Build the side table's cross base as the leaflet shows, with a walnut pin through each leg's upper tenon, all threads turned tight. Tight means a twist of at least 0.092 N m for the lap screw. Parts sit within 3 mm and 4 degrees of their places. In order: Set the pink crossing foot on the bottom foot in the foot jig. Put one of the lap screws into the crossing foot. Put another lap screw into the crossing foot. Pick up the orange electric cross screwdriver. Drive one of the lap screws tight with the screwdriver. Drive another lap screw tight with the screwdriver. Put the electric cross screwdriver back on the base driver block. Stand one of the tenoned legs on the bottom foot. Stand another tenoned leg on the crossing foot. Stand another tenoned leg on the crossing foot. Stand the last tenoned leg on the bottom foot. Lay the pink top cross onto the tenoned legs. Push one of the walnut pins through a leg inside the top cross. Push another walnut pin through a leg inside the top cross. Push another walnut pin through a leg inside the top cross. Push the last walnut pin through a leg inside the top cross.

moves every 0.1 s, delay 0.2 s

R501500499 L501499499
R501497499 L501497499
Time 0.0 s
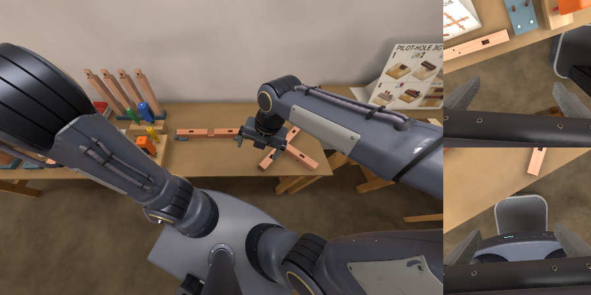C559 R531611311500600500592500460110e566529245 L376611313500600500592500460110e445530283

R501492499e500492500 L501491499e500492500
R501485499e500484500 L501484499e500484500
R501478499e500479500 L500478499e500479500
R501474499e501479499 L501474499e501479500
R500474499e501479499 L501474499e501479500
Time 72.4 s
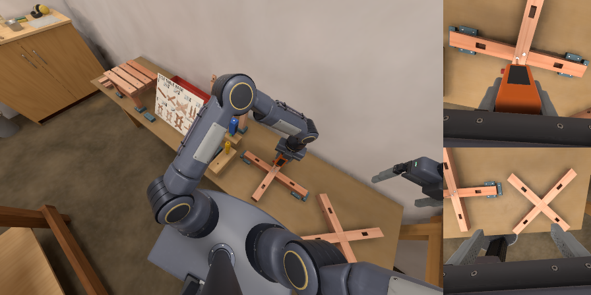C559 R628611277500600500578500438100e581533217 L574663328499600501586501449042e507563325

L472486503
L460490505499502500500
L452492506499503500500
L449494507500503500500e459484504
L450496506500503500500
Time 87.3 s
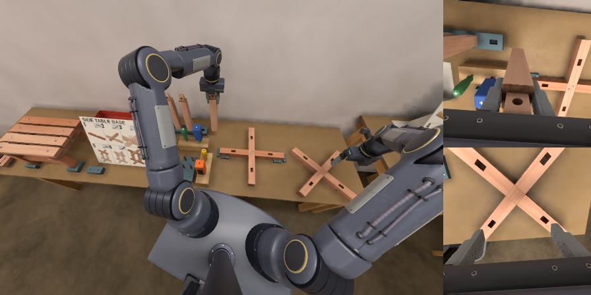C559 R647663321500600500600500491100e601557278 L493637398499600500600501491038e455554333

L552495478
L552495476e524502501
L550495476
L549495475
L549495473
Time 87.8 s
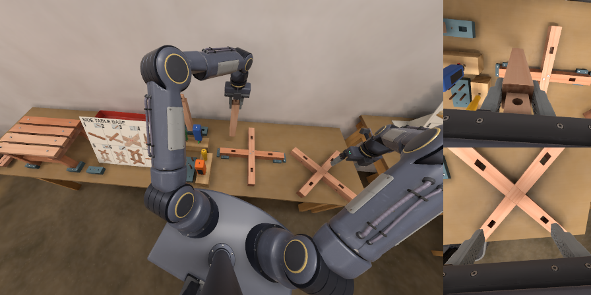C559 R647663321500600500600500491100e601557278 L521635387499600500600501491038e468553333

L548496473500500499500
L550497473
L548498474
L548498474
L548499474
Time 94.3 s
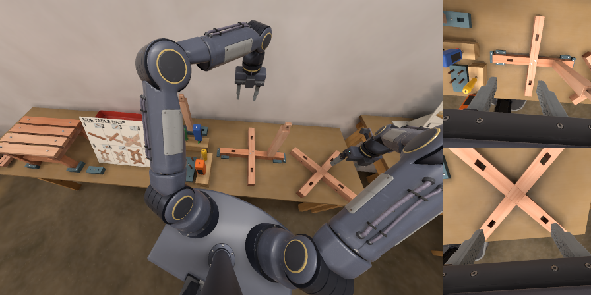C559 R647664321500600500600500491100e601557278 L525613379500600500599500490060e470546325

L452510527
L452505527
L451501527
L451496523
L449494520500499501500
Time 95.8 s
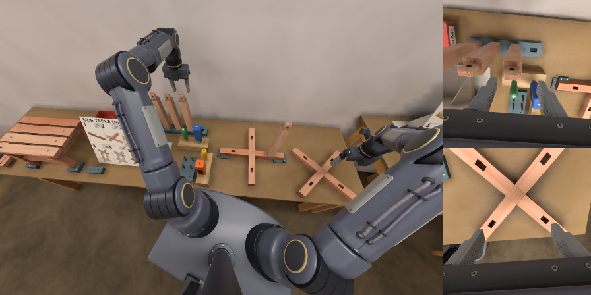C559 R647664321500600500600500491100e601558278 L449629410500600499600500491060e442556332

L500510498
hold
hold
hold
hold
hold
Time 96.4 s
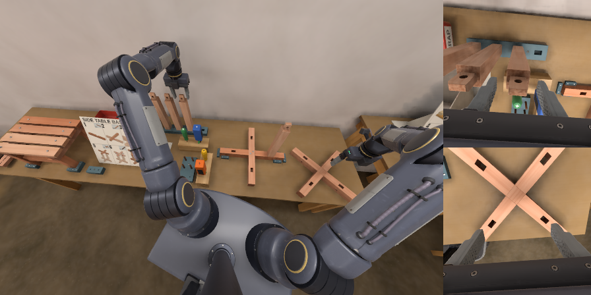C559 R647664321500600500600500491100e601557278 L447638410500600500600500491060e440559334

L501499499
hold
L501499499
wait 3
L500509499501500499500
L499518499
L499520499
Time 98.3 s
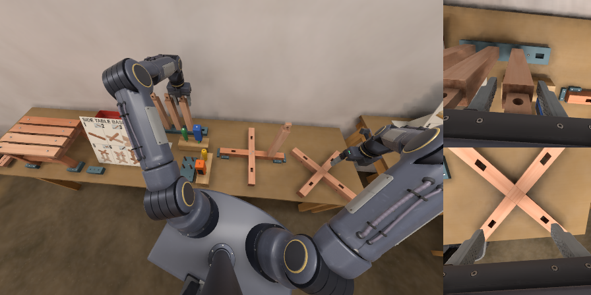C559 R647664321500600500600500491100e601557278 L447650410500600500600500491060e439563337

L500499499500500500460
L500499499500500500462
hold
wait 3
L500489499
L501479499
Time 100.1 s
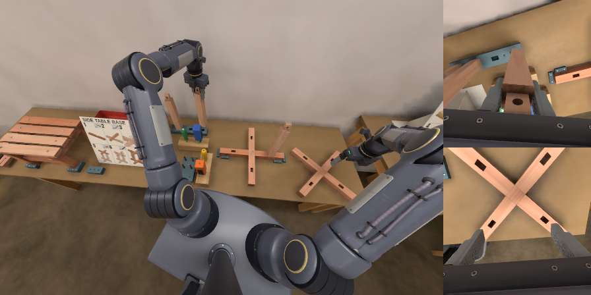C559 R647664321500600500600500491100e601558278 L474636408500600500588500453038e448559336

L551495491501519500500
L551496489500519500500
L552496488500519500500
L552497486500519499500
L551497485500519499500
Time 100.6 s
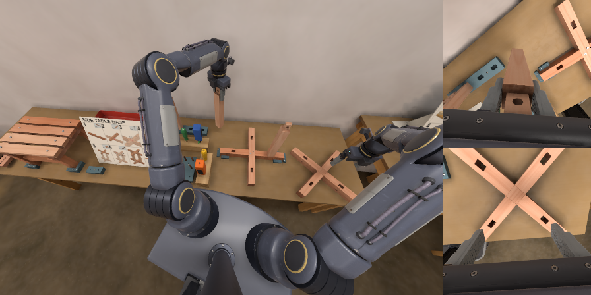C559 R647663321500600500600500491100e601557278 L501634404500600500566500425038e458559338

L547497486500518500500
L545498485500519500500
L542498486500519500500
L538497487500518500500
L537498487501518499500
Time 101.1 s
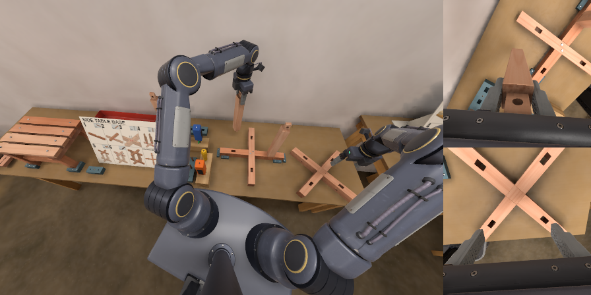C559 R647663321500600500600500491100e601557278 L527633397500600500535500406038e472562340

L535499487501519499500
L533500488500519500500
L529503489500517500500
L523507491500514500500
L513510494500509500500
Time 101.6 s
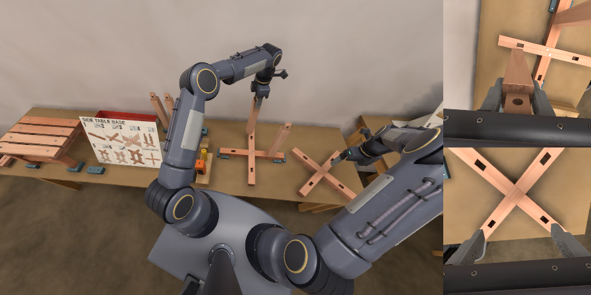C559 R647663321500600500600500491100e601557278 L547633390500600500500500400038e485567340

L504510497
L498506499
hold
hold
L499499499
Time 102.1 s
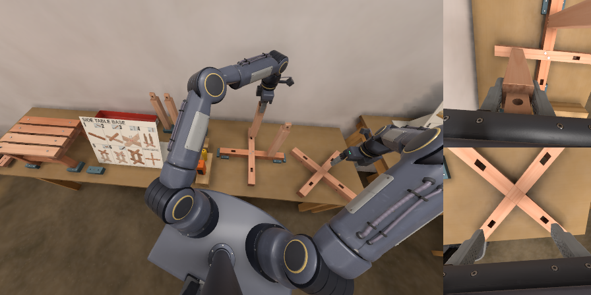C559 R647663321500600500600500491100e601557278 L552638388500600500490500401038e490570341

hold
hold
L498499499
hold
L498499500
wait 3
L498500498
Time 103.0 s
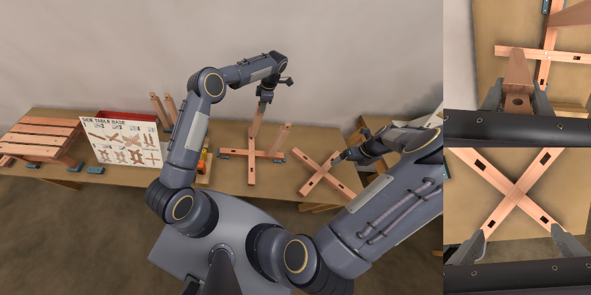C559 R647664321500600500600500491100e601557278 L551638389500600500490500401038e489570341

L498502498
L498504499
L498504499
L498504499
L498504499
L499504499
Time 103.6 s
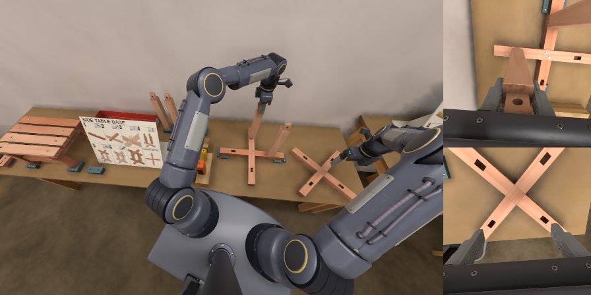C559 R647664321500600500600500491100e601557278 L551640388500600500490500401038e489570341

L499504499
L499504499
L498504499
L499504500e499506503
L499504500
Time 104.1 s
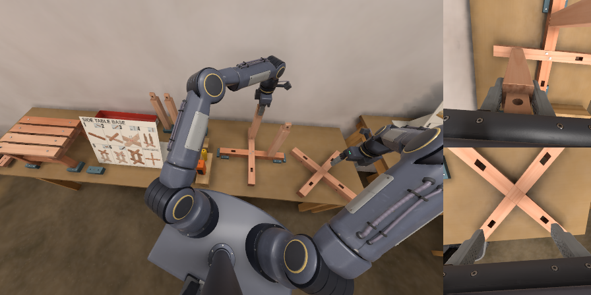C559 R647664321500600500600500491100e601557278 L551643388500600500490500401038e489571341

L499504499
L499504499
L499504499
L499502499
L499500499
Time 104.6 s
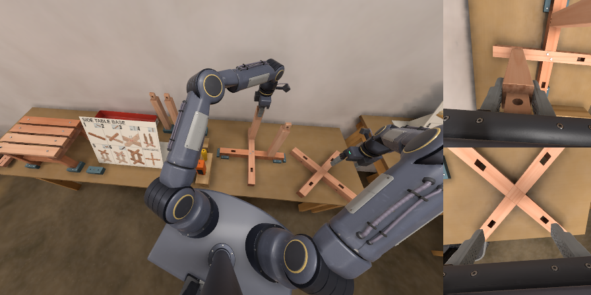C559 R647664321500600500600500491100e601557278 L551646388500600500490500401038e488573343

hold
hold
L499499499500501500522
hold
hold
hold
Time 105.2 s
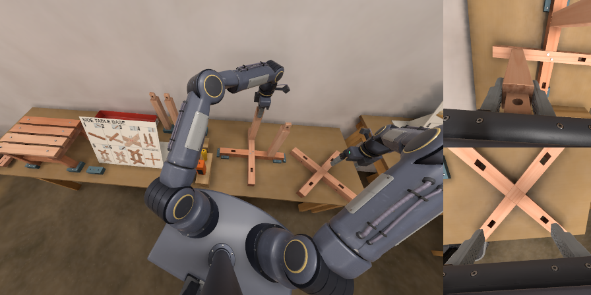C559 R647664321500600500600500491100e601557278 L551647388500600500489500401038e489573343

hold
hold
hold
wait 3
L498490499
L498480499
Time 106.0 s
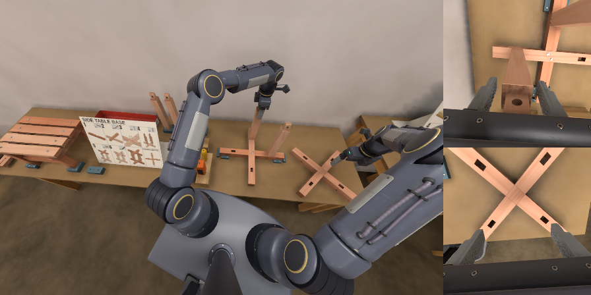C559 R647664321500600500600500491100e601557278 L551647388500600500489500401060e489573343

L496475499500499499500
L491476499500496500500
L474480501500491500500
L456484503500485500500
L446486504500482500500
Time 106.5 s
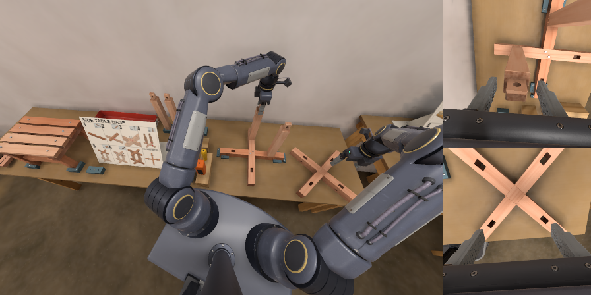C559 R647664321500600500600500491100e601557278 L549637388500600500492500400060e487569341

L448488503500482500500
L448490504500482500500
L447490505500481500500
L447490506499481500500e468490491
L448491506499482500500
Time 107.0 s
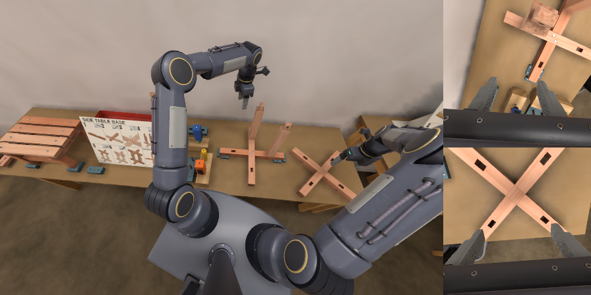C559 R647664321500600500600500491100e601557278 L524631391500600501523501403060e468557337

L446492508500482500500
L448493510500482500500
L449493513500481500500
L450494514500481500500
L450493514500482500500
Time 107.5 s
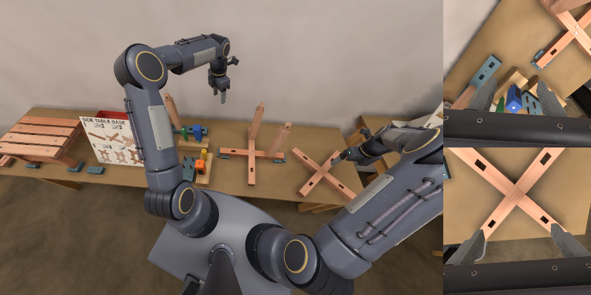C559 R647663321500600500600500491100e601557278 L495626396501600500555500416060e453552331

L449492514500482501500
L452492512500482500500
L451492511500482500500
L450492509500482500500
L451493508500482500500
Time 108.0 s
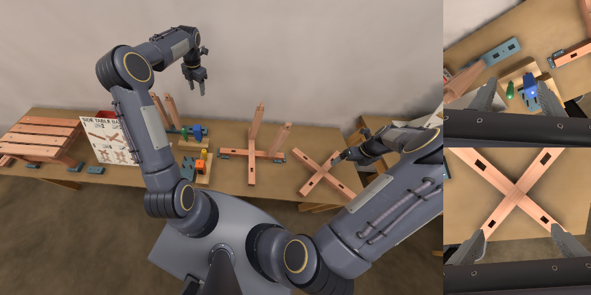C559 R647664321500600500600500491100e601557278 L466622404501600500582500443060e444552329

L451497508500481501500
L452502508500481501500
L454510506500482500500
L458518505500484500500
L468529504500488500500e487517509
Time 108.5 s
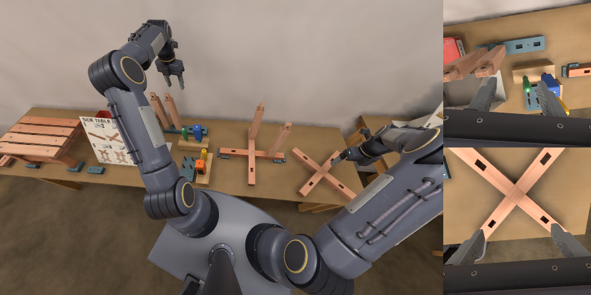C559 R647663321500600500600500491100e601557278 L442621409500600500596500472060e439555331

L480536503500493500500e488517508
L490531501501497500500
L498520499
L501509498
L501502499500500501500
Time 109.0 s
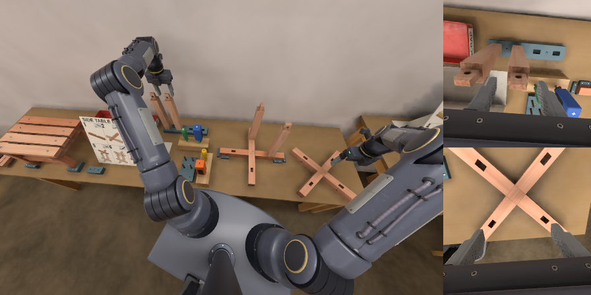C559 R647663321500600500600500491100e601557278 L427636411501600500600499491060e433563334

L500499499
hold
hold
hold
hold
L501499499
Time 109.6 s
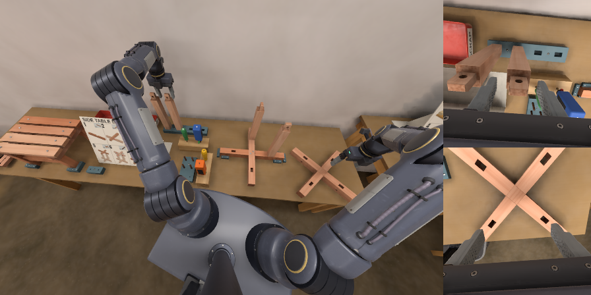C559 R647663321500600500600500491100e601557278 L427639411500600500600500491060e433563335

hold
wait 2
L501511499
L501523499
L501527499
L500523499
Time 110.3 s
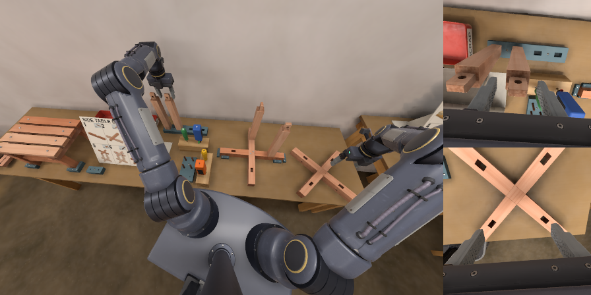C559 R647663321500600500600500491100e601557278 L428640412500600500600500491060e433564335

L500513499
hold
hold
L500499498500499500460
L500499499500499500460
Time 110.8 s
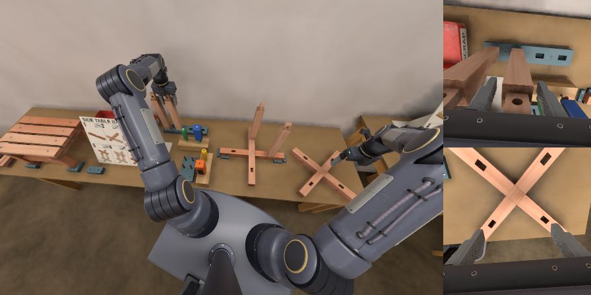C559 R647663321500600500600500491100e601557278 L428650412500600500600500491060e432567337

L500499499500500500460
hold
hold
L500499499500500500460
L500499499500500500462
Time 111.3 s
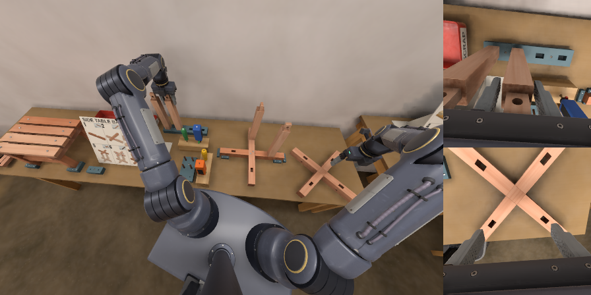C559 R647663321500600500600500491100e601557278 L428650412500600500600500491042e432567337

hold
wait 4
L500489499
L501479498
L506473497501502500500
L514474494501504500500
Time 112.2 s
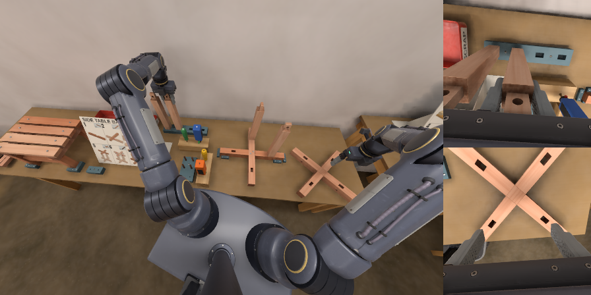C559 R647663321500600500600500491100e601557278 L428648411500600499600500491038e433566337

L529477488500508500500
L543482482500512500500
L550484480500515500500
L553485479500516499500
L551487478500515499500
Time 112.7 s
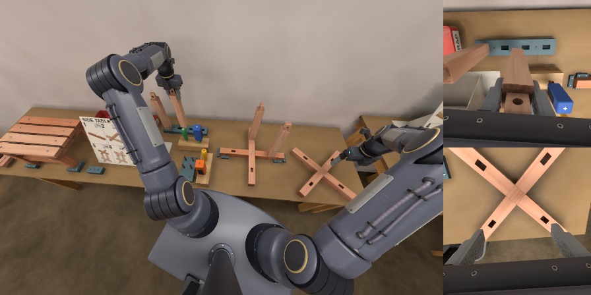C559 R647663321500600500600500491100e601557278 L442636406500600500597500477038e436557331

L551488478500515500500
L551489478500516500500
L550490477500516500500
L550491475500517499500
L549493473499517499500e508496498
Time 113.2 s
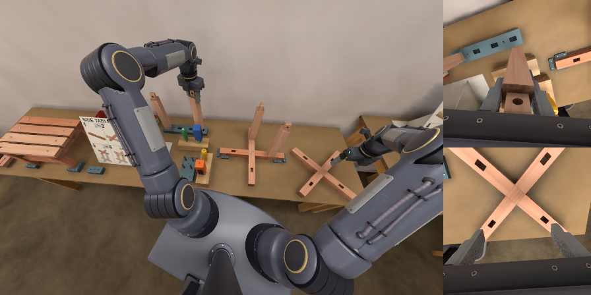C559 R647663321500600500600500491100e601557278 L470631395500600501586500449038e443548325

L546496471500518500500
L545498469500519500500
L545499465500519500500
L543501463500519500500
L540502463500519500500
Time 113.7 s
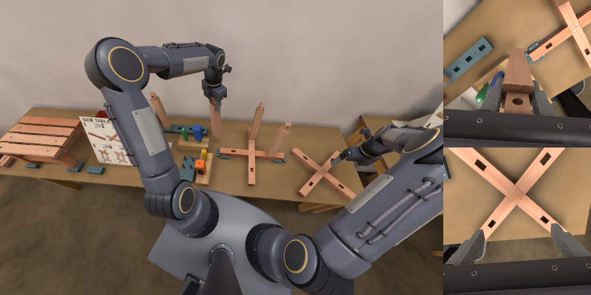C559 R647664321500600500600500491100e601557278 L496628379500600500564500423038e448545322

L540502461499519500500
L540502460499519499500
L539503461500518499500
L538503461500518500500
L539503459500519500500
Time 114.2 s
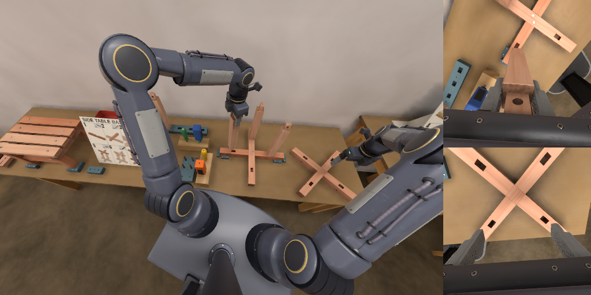C559 R647664321500600500600500491100e601557278 L518630359500600500533500406038e454543321

L538504460500518500500
L537505460500518499500e524507508
L534507464500517499500
L528509470500514500500
L517510481500508500500
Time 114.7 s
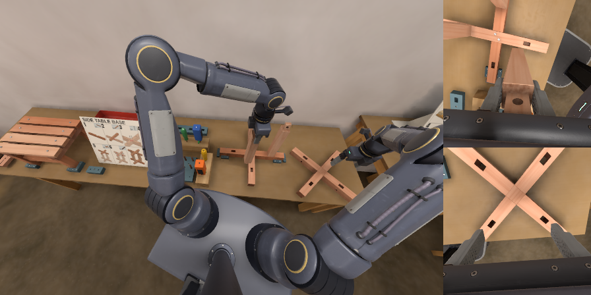C559 R647663321500600500600500491100e601557278 L541633336500600501497501400038e469545324

L505510493
L498506499
hold
hold
hold
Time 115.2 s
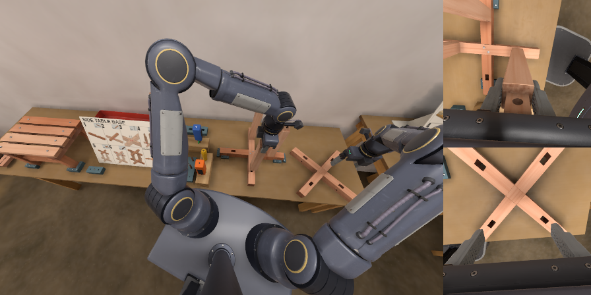C559 R647663321500600500600500491100e601557278 L545638331500600500489500401038e474546325

hold
hold
L498499500
L498500501
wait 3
L498500498
L498502498
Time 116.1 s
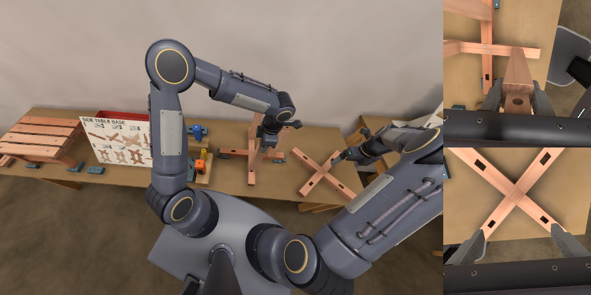C559 R647663321500600500600500491100e601557278 L545638332500600500490501401038e474546325

L498503498500501500500
L498504499
L498504499
L499504499
L499504499
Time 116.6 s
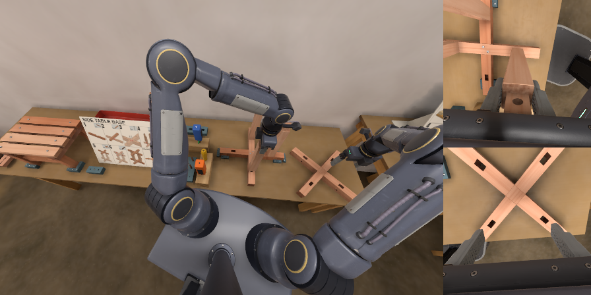C559 R647663321500600500600500491100e601557278 L544640331500600500489500401038e474547326

L499504499
L499504499
L499504499
L499504499
L499504499
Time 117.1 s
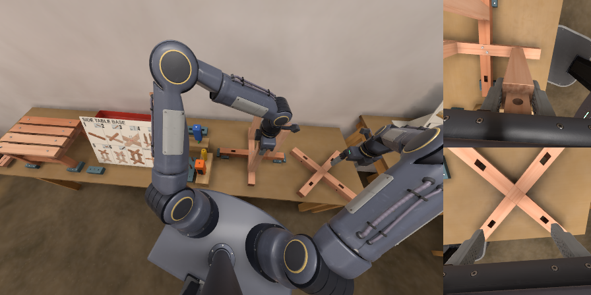C559 R647663321500600500600500491100e601557278 L544643331500600501489501401038e475547326

L499504499
L499504500
L499504500
hold
hold
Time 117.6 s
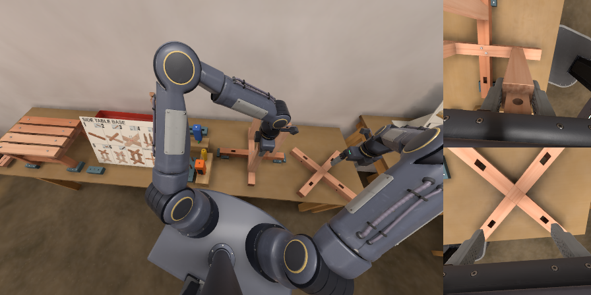C559 R647663321500600500600500491100e601557278 L544646331500600501489501401038e476548327

hold
L499499499500500500522
hold
hold
hold
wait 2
